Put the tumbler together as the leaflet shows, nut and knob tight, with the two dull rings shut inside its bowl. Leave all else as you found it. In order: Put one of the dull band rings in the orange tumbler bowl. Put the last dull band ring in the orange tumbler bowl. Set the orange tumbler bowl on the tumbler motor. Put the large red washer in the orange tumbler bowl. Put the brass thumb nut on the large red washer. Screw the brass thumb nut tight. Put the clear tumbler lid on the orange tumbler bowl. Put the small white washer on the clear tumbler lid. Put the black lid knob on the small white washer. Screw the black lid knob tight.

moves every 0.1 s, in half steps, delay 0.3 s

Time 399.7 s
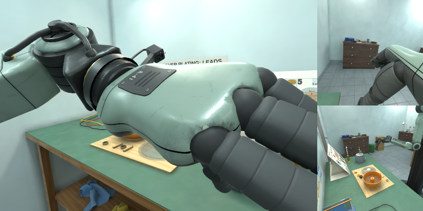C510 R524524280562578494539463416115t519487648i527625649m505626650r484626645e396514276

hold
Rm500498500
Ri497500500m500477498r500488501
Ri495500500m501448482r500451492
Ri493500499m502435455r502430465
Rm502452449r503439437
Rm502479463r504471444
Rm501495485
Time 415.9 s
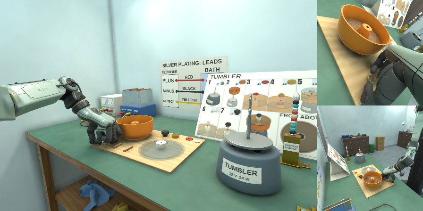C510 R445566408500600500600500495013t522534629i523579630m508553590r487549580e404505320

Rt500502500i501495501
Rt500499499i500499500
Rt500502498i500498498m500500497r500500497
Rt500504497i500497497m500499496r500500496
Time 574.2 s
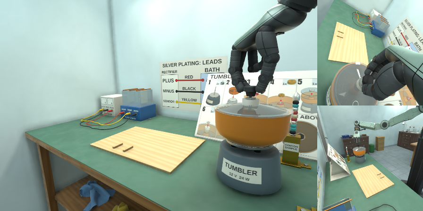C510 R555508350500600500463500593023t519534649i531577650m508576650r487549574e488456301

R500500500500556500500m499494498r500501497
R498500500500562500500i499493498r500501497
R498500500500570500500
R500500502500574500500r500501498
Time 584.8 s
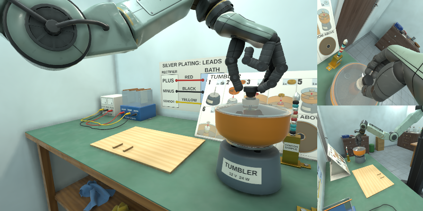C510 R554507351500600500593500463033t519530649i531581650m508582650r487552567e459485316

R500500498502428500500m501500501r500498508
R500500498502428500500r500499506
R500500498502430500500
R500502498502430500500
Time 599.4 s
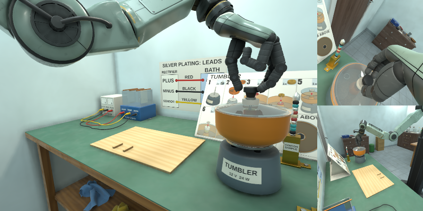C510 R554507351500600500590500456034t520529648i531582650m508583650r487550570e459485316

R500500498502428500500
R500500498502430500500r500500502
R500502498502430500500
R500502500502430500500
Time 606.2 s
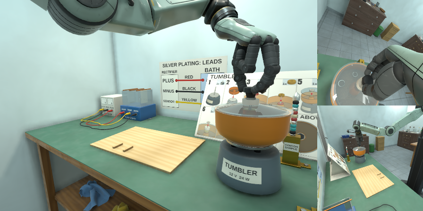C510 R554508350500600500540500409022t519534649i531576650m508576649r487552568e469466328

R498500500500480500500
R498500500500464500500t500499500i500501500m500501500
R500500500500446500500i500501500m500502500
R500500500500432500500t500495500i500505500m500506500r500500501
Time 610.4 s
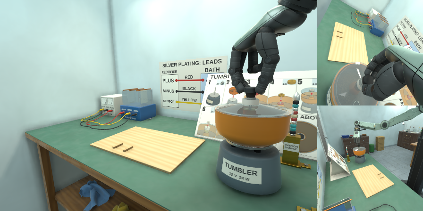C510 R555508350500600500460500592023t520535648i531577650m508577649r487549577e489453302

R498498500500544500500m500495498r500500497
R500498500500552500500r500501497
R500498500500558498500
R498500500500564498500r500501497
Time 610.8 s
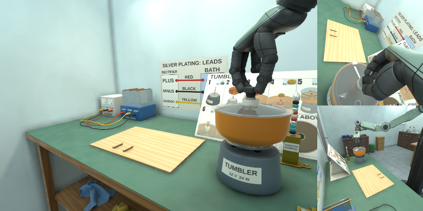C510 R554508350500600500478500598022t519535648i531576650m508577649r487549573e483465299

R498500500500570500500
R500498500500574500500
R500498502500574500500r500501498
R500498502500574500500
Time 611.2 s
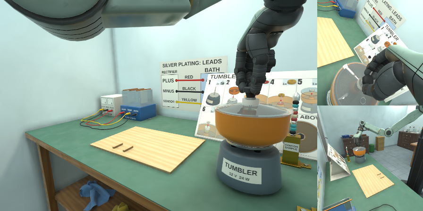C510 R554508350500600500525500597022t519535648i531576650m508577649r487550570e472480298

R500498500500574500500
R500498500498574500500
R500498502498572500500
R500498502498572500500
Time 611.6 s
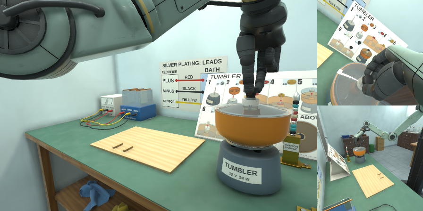C510 R554508350499600501574500567022t519535648i531576650m508577649r487551567e462489300

R500498500498574500500
R500498500498574500500
R500498502498576500500
R500498500498576500500
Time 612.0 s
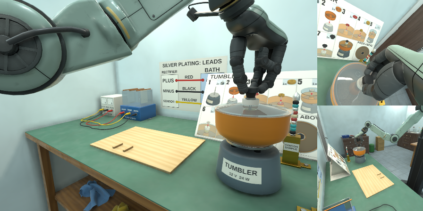C510 R554508350499600501599501517022t519535648i531576650m508577649r487551567e457490307

R500498500498576500500
R500498500498576501500
R500498500500576502500
R500498500500570500500
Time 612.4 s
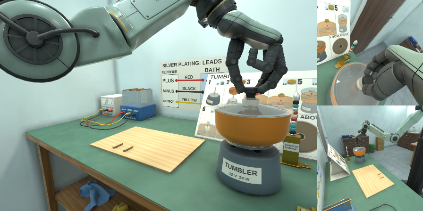C510 R554508350500600501591500460022t519535648i531576650m508577649r487551567e459484317

R500498500498564500500
R500498500498550500500
R500498500500526500500
hold
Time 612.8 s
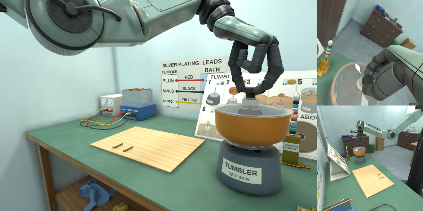C510 R554508350500600501556500417022t519535648i531576650m508577649r487551567e467471326

hold
hold
Rt503512497i498493498r500501500
hold
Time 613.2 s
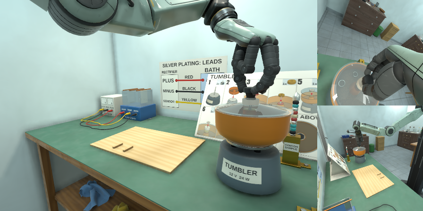C510 R554508350501600500540500408022t519535648i531576650m508577649r487551567e469467328

R499496498
hold
hold
R500496500500498500500t502510498i499494499m500496499
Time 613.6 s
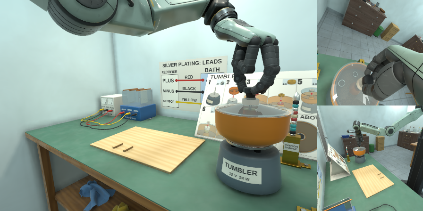C510 R554508350500600500541500409023t519535648i531576650m508577649r487552567e469467327

R500496500500494500500t501504499i500498499m500498499
R499496498500486500500t500499500i500500499m500501500
R498496500500474500500i500501500
R500498500500456500500t499500500
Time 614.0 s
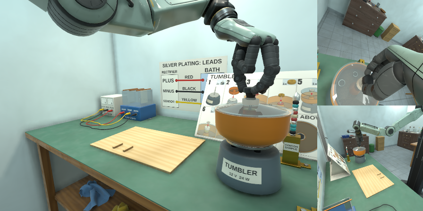C510 R554508350500600500543500410023t520534649i531576650m508577649r487552567e468468327

R498500500500438500500t500499500i500501500m500501500
R499502498500430500500t500498500i500502500m500503500
R500502498500428500500t500496500i500504500m500505500
R500502498500426500500i500504500m500504500r500500501
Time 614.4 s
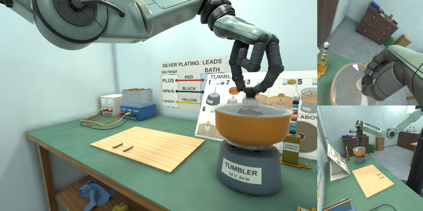C510 R554507350500600500570500428026t520533649i531578650m508578649r487552567e463477322

R498500500500426500500r500498505
R498500500502428500500i500502500r500497508
R500500500502428500500m500501500r500497508
R500502498502428500500r500499507
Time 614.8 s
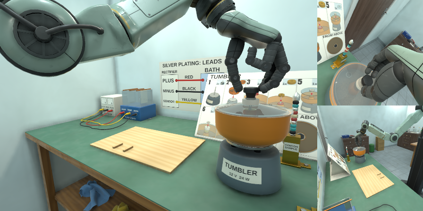C510 R554507350500600499597500477034t520529649i531582650m508582649r487551569e458488313

R500502498502430500500
R500502498502430500500r500500503
R502500499502430500500
R502500499501430502500
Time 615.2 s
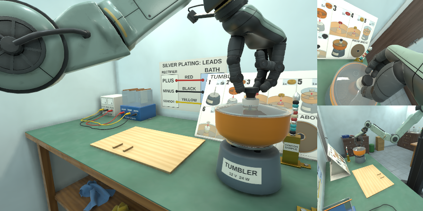C510 R554507350500600499595500532035t520529649i531583650m508583649r487548578e458491305

R500500500501428502500
R500502500501428502500
R500500500501428502500
R500500500501428502500
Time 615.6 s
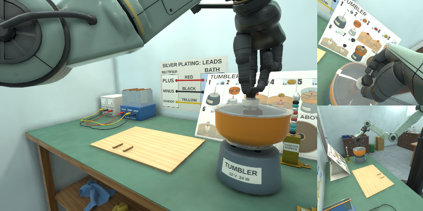C510 R554507350501600499564500577035t520529649i531583650m508583649r487548579e465487299

R502500499501430502500
R502498499501434502500
R500498500500438502500
R500498500500446502500
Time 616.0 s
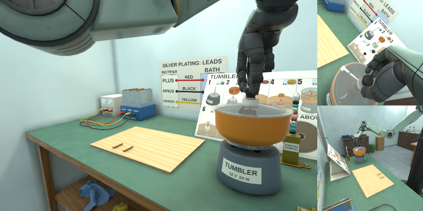C510 R554508350501600500513500599035t520529649i531583650m508583649r487548579e476476298

R500498500500454502500
R500498500500460500500
R500498500500472500500
hold
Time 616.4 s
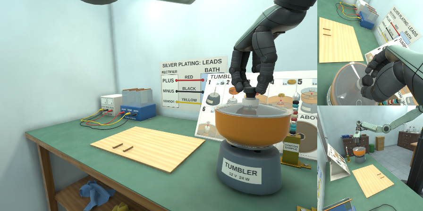C510 R555508350500600500471500596035t520529649i531583650m508583649r487548579e486460300

hold
hold
Rt500502500i500497500m500498500
Rt500505500i500495500m500496500
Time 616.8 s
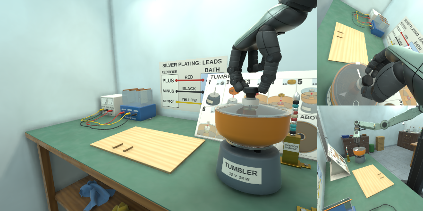C510 R555507350500600500459500591035t520529649i531583650m508583649r487548579e489453302

Ri500495500
Rt500504500i500495500m500496500
Rt500504500i500495500m500496500
Rt500504500i500499500m500496500
Rt499500500i499498500m501500500
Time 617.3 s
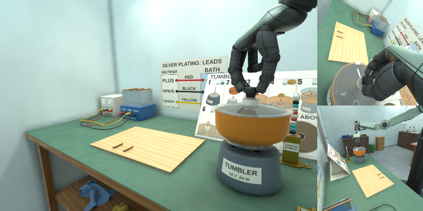C510 R555507350500600500459500591025t520534649i531578650m508579649r487548579e489453302

Rt500505499i499496499m500499500r500500499
Rt500509497i499494498m500497498r500500496
hold
R500500500500504500500t501509497i499493498m500495498r500500496
R500500500500520500500t501509498r500500497
R498500500500536500500r500500497
R498500500500544500500t501510498r500500497
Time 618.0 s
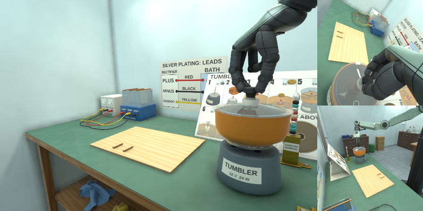C510 R555508350500600500460500592023t520535648i531577650m508577649r487548576e489454302

R500500500500550500500t502512498m500495499r500501497
R500500500500558498500t503513497i499493498m500494498r500501497
R498500500500564498500r500501497
R498500500500570500500
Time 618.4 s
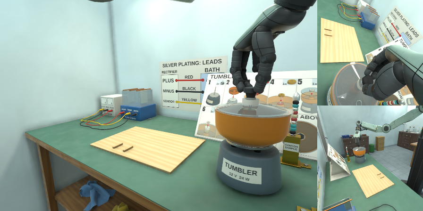C510 R554508350500600499487500599022t519535648i531576650m508577649r487548572e481469299

R500500500500574500500r500501498
R498500500500576500500
R498500500500574500500
R500500500500574500500r500502499
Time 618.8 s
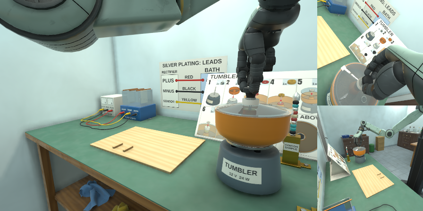C510 R554507350500600500538500593022t519536649i531576650m508577649r487550569e469483298

R500500500500574500500
R498500501498572500500
R500500502498572500500
R500500500498574500500
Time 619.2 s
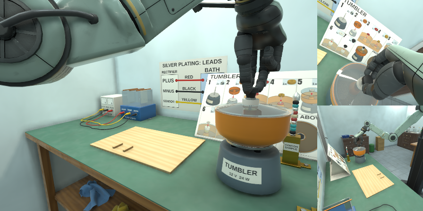C510 R554508350499600501583500556022t520536649i531576650m508577649r487551567e460490302

R500500500498576500500
R500500502498576500500
R500500500498576500500
R500500500498576501500
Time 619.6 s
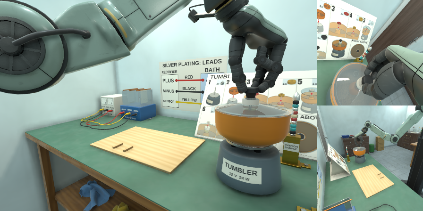C510 R554508350500600501600500503022t520536649i531576650m508577649r487552567e457489309

R500500500498576501500
R500500500498576500500
R500500500500570500500
R500500500500564500500
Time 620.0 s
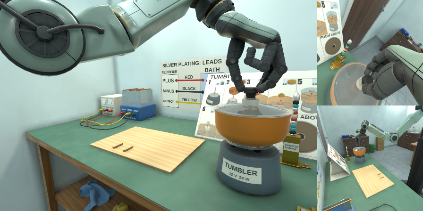C510 R554508350500600501584501446022t520536649i531576650m508577649r487552567e461481320

R500500500500550500500
R500500500500526502500
hold
hold
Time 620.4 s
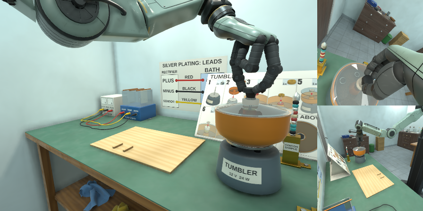C510 R554508350500600500546500411022t520536649i531576650m508577649r487552567e468468327

R498498500500496500500t502511497i499494498m499495498
R500500500500494500500t501505499i499497499m500498499
R500500500500486500500t499500500i500501500m501500500
R498498500500474500500t500499500m500501500
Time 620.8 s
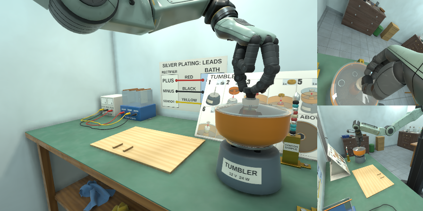C510 R554508351500600500540500409022t520536649i531576650m508577649r487552567e469467328

R498500500500454498500m500501500
R500502500500438498500t500499500i500501500m500501500
R500502498500430500500t500498500i500502500m500503500
R500500498500426500500t499494500i500506500m500506500r500499502
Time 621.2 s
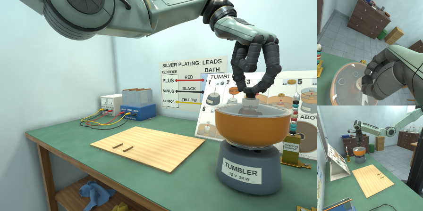C510 R554507351500600500555500416025t520534649i532578650m508578649r487552567e465474324

R500502498500426500500t499495500m500506500r500497507
R500502500500428500500t499497500i499503500m500503501r500497508
R500500500502428499500r500497508
R498500500502428499500m500499500r500499506
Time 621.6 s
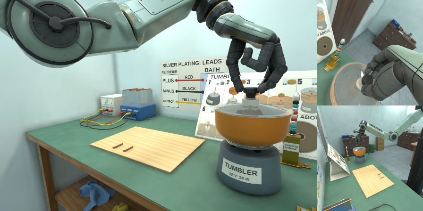C510 R554508350500600500590500457033t520530649i532582650m508582649r487552568e458486315

R500500498502428500500
R502500499502430500500
R500500498502430500500r500500501
R500500498501430502500r500500501
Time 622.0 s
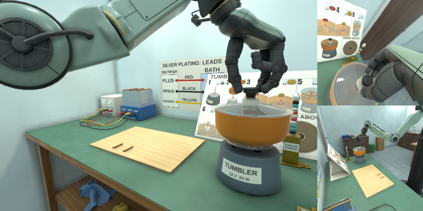C510 R554508350500600499599500512036t519529649i531583650m508584650r487548578e457490307

R500500498501430502500
R500500498502430500500
R502500500502430500500
R502500500501430502500
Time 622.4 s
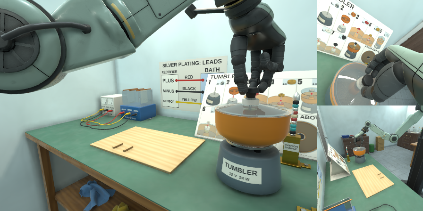C510 R554508350500600499579501562036t519529649i531583650m508583650r487548579e462488300

R500500498501428504500
R500498498501430502500
R502498500501434502500
R500498500501438502500
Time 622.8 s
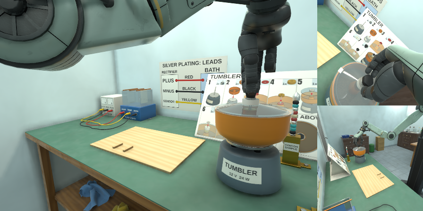C510 R554508350501600499535501594036t519529649i531583650m508583650r487548580e473480298

R500498500500446502500
R500498500500456500500
R500498500500460500500
R500498500500472500500
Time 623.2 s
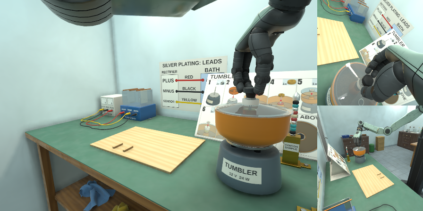C510 R554508350500600500485500599036t519529649i531583650m508583650r487548580e483465300

R500498500500488500500
hold
hold
Rt500503500i500497500m500498500
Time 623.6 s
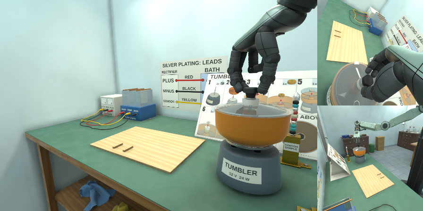C510 R554508350500600500460500592036t519529649i531583650m508583650r487548580e488454301

Rt500506500i500494500m500495500
hold
Rt500505500i500494500m500495500
Rt500505500i500494500m500495500
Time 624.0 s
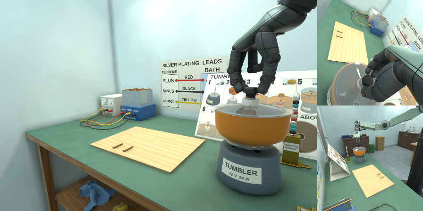C510 R554508350500600500460500592031t519531649i531581650m508581650r487548580e488454302

Rt500501500i500498500m499500500
Rt500505498i499497499m500498499r500500499
Rt501510497i499495498m500497498r500500497
R500500500500504500500t501514496i499493498m500494498r500500496
R500500500500520500500
R500500500500536500500i499493498r500500497
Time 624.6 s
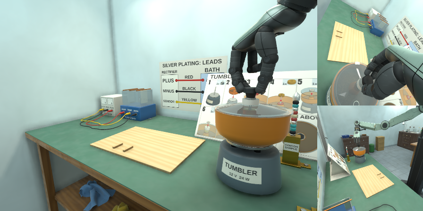C510 R554508350500600500460500592024t519534649i531577651m508578650r487548579e488455302

R500498500500542500500r500500497
R500500500500550500500t502513497r500500497
R500500500500558500500r500501497
R500500500500564500500r500501497
